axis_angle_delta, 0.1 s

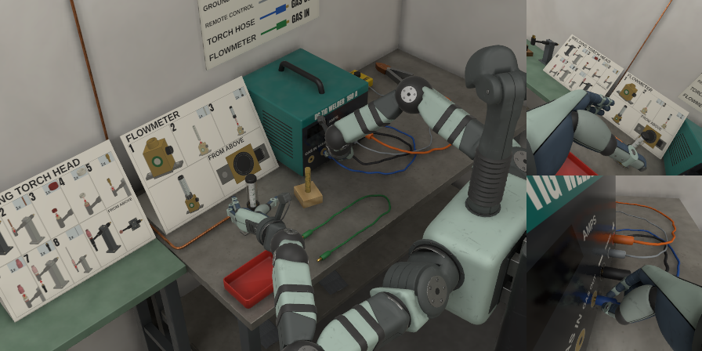R 623 -269 66, 71 -2 -71, -33 -90 -30, 1, tips 10 31 103, 13 50 105, 6 38 53, -9 37 46. L 489 203 296, 51 -83 -23, -83 -54 12, 81, tips 13 10 103, 18 -89 104, 3 -89 105, -11 -90 102. Base. Camera -298 1012 1322, 52 -56 -65, -76 -65 -6

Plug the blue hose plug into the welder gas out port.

right position: 0.9 -0.2 0.1; rotation: -0.05 -0.73 -0.69 1.2; gripper: 0.0; thumb: 1.2 3.0 -1.6; index: 0.8 -3.3 -1.9; middle: 0.0 0.0 0.0; ring: 0.0 0.0 0.0
left position: 0.2 0.0 -0.1; rotation: 0.79 0.61 0.00 0.1
base: 0.0 0.0 0.0
